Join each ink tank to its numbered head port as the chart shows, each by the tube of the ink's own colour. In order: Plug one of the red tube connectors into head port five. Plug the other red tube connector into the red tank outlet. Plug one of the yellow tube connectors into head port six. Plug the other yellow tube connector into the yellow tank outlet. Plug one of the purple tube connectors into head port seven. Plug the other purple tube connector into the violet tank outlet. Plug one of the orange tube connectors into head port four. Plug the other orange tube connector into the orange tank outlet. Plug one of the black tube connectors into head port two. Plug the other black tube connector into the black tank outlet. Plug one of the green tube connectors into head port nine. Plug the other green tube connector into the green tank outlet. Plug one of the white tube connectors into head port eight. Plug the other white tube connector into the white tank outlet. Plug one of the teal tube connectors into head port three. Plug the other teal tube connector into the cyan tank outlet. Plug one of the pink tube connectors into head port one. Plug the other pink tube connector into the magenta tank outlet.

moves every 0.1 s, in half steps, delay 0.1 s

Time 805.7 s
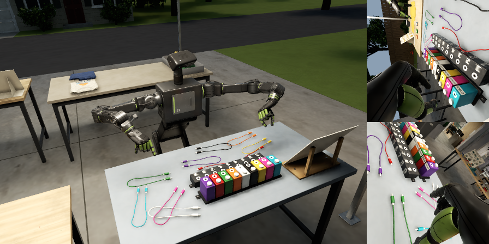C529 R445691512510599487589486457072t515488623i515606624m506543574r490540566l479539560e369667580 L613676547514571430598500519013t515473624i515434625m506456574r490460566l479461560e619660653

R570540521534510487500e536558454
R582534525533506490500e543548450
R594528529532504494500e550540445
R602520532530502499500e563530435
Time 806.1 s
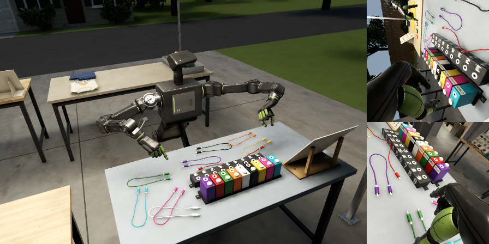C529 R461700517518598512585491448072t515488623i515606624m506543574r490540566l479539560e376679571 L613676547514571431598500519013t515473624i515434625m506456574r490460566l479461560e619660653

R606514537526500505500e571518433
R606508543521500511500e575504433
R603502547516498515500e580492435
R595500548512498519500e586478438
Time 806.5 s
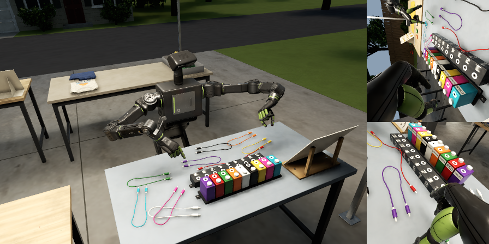C529 R484703526512594530585506447072t515488623i515606624m506543574r490540566l479539560e391683557 L613676547514571431598500519013t515473624i515434625m506456574r490460566l479461560e619660653

R589500548505500526500e587462442
R577498546496502529500e594452448
R567496541489502532500e593444456
R554498535482504532500e590434466
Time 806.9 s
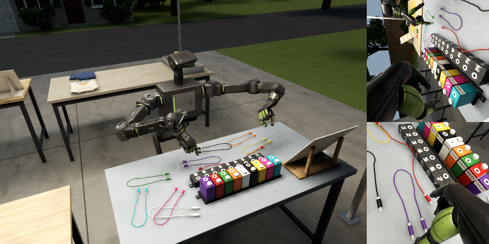C529 R502703536493594532582524447072t515488623i515606624m506543574r490540566l479539560e411676544 L613676547514571431598500519013t515473624i515434625m506456574r490460566l479461560e619660653

R540498526476508533500e583424477 Le499498498
R528496517472510532500e576420486
R520492507466510530500e575422495
R511488496463512527500e570420504 Le498506494
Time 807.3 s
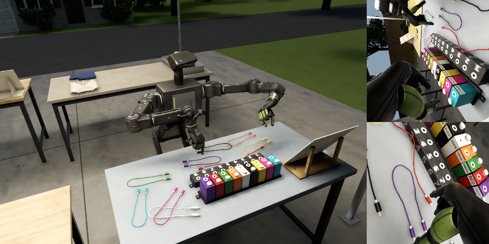C529 R510703540471594516571532437072t515488623i515606624m506543574r490540566l479539560e429660538 L614676547514571431598500519013t515473624i515434625m506456574r490460566l479461560e619660653

R505486490462514523500e562424511
R501482485461514521500e556426517
R496478482462512519500e551434521
R492474479463510514500e543440524
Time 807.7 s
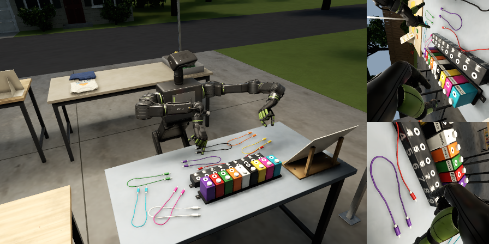C529 R511700536455589493558523422072t515488623i515606624m506543574r490540566l479539560e443643541 L614676547513571430598500519013t515473624i515434625m506456574r490460566l479461560e619661653

R492472479466510511500e537448524
R492474479469510509500e532458522
R491476482473508508500e529466519
R492478486479506506500e522472518
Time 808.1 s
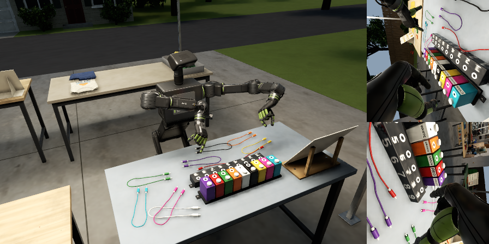C529 R509694531446581476550508414072t515488623i515606624m506543574r490540566l479539560e451631546 L613676547513571430598500519013t515473624i515434625m506456574r490460566l479461560e619661653

R493482492484504504500e516480513
R494488496490502502500e510488509
hold
hold
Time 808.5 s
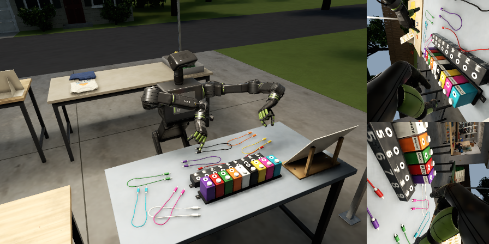C529 R508691529443577469548500412072t515488623i515606624m506543574r490540566l479539560e454627549 L613676547513571430598500519013t515473624i515434625m506456574r490460566l479461560e619660653

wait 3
R496498501
R496498500
hold
hold
R498504501t500502501i500498501
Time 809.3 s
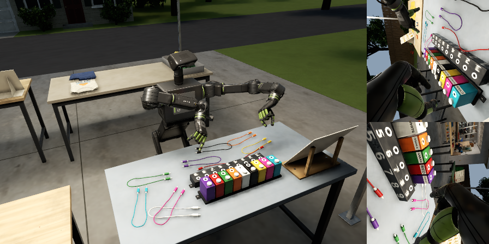C529 R508691529444577469548500412072t515488623i515606624m506543574r490540566l479539560e454626549 L613676547513571430598500519013t515473624i515434625m506456574r490460566l479461560e619661653

R501510502t500512501i500489501
R504514500499500503500i500488501
R506518500t500513501i500487500
R506522500i500488500
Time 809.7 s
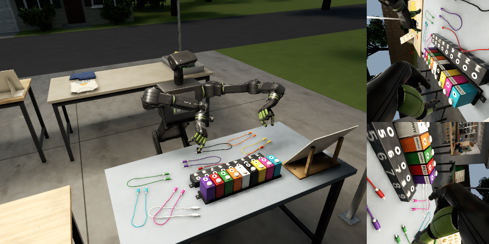C529 R509693529443576469548500412058t515496625i515595625m506543574r490540566l479539560e456628548 L613676547513571430598500519013t515473624i515434625m506456574r490460566l479461560e619661653

R504524499498500501500t500506498i500486500
R506524498499500503500t500509499i500487500
R508526499t500511500i500488500
R510530498498500501500t500512500i500488500
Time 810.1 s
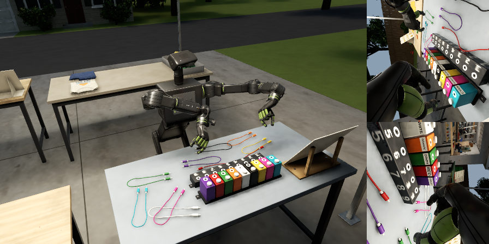C529 R511699528442575469547500412039t515507624i515579625m506543574r490540566l479539560e459631548 L613676547513571431598500519013t515473624i515434625m506456574r490460566l479461560e619661653

R510530498498500501500t500510500i500496500
R510530498499500503500t500509500i500495500
R509530501499500503500t500509500
R508530499t501507499i501489498m500500499r500500499l500501499
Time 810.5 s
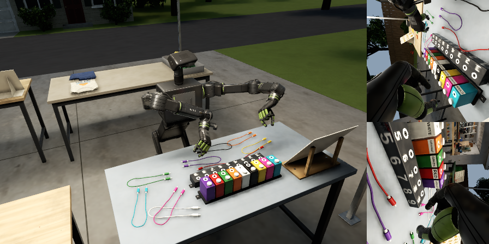C529 R514706527440574468547500412021t515520624i516570625m506543574r490540566l479539560e464636547 L613676547513571430598500519013t515473624i515434625m506456574r490460566l479461560e619661653

R510530498498500501500t500502500i500498500m500501500r500500499l500501500e525516503
R510528498t501509498i501491498m500500499l500500499
R508528499499500503500t502523493i503480493m500500497r500500497l501500498
R506528500499500503500t500504499i500497499m500500501r500500501l501500500
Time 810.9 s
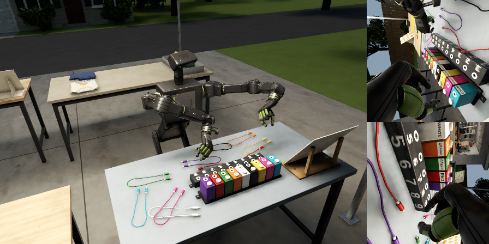C529 R516712527439573468547500412010t516528624i516563625m506544574r490540566l478539559e469640547 L613676547513571430598500519013t515473624i515434625m506456574r490460566l479461560e619660653

R506524500t499492503i498511503
R506520500498498501500m500500502r500500502
R506516498t499493502
R504514499498500501500
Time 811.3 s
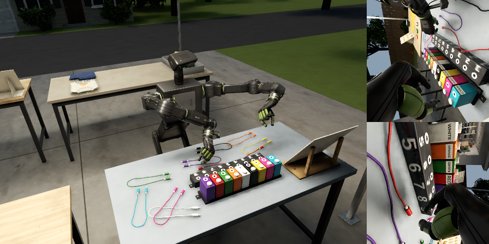C529 R518718526438571467547500412009t515530624i516564625m506544574r490540566l479539559e472644548 L614676547514571431598500519013t515473624i515434625m506456574r490460566l479461560e619660653

R503512501
R501506502
hold
hold
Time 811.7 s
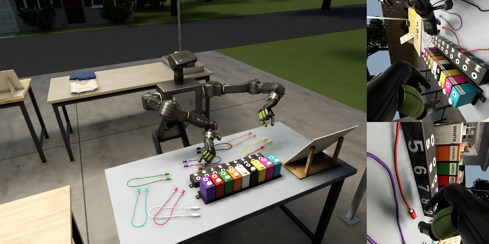C529 R519721526438571466547500412012t515527625i516566626m506544574r490540566l479539559e474646548 L614676547513571430598500519013t515473624i515434625m506456574r490460566l479461560e619660653

R492508495497502508500e509516501
R488520490492504514500e512540498
R488528490493504515500e511552496
R490528491494502513500e507552495
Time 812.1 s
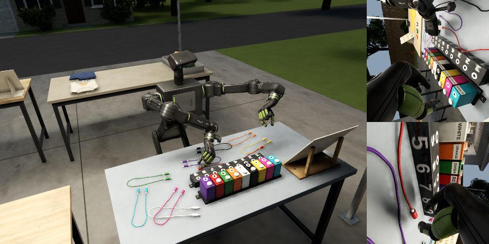C529 R518723525433566466546500411012t515527625i516566626m506544574r490540566l479539559e475650548 L613676547513571430598500519013t515473624i515434625m506456574r490460566l479461560e619661653

R492526497e503542497
R496522500e501532497
R496512501e502518499
Re503504501
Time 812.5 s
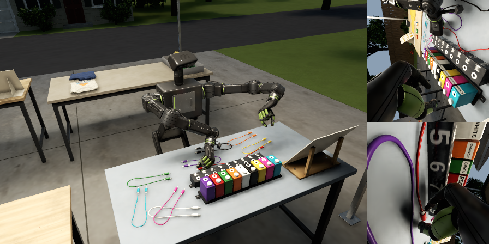C529 R517729523429561465545501411012t515527625i515565625m506544574r490540566l479539559e476660547 L613676547513571431598500519013t515473624i515434625m506456574r490460566l479461560e619661653

hold
R496502501500500500500i500501500
hold
R500500504t501500500e502512499
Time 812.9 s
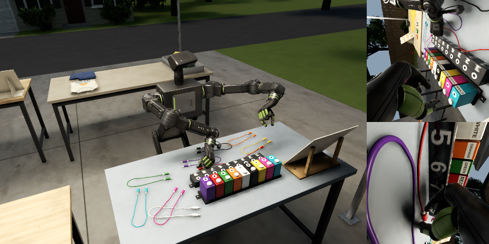C529 R517729523429561464545500411012t514527625i515566625m506544574r490540566l479539559e476660547 L614676547513571430598500519013t515473624i515434625m506456574r490460566l479461560e619661653

R502498506e499516498
R500498504i500501500
hold
hold
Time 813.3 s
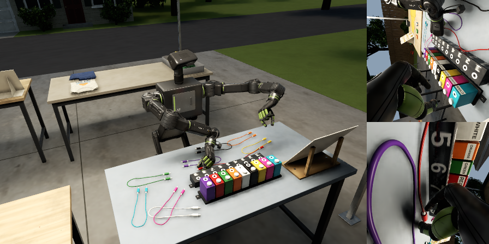C529 R517729524429561465545500411012t514527624i515566625m506544574r490540566l479539559e476662546 L613676547513571431598500519013t515473624i515434625m506456574r490460566l479461560e619660653

hold
R498498501t501505500i500495500
hold
Rt500505500i500495500
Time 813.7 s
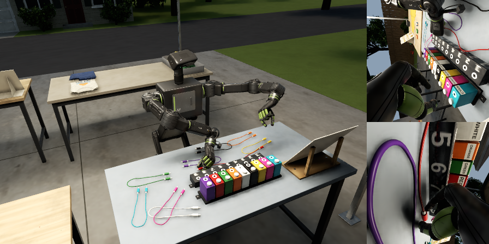C529 R517729524429561465545500411010t515529625i515565626m506544574r490540566l479539559e476662546 L613676547513571430598500519013t515473624i515434625m506456574r490460566l479461560e619660653

Rt501505500i501494500
Rt501505500i501494500
Rt500505500i501494500
Rt500502499
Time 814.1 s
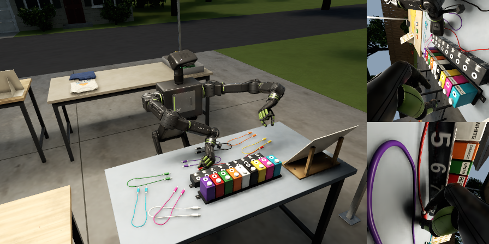C529 R517729524429561465545500411002t515535625i516560626m506544574r490540566l479539559e476662546 L614676547513571430598500519013t515473624i515434625m506456574r490460566l479461560e619660653

Rt500506498i501492497m500500499r500500499
Rt501512496i502486495m500500497r500500497l500500498
Rt502514495i503486494
Rt502512496i502488496m500500497r500500497l501500497
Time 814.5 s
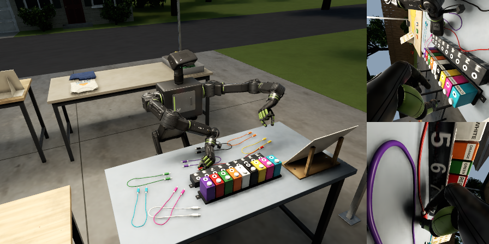C529 R517729524429561464545500411001t515535624i516558626m506544572r490540564l479539558e476662546 L613676547513571430598500519013t515473624i515434625m506456574r490460566l479461560e619660653

Rt502513495i502487495m500500497r500500497
Rt501514495i502485494m500500497r500500497l501500498
Rt501513496i502486495m500500497r500500497l500500498
Rt502514495i503485494m500500497r500500497l500500498
Rt502515495m500500497l500500498
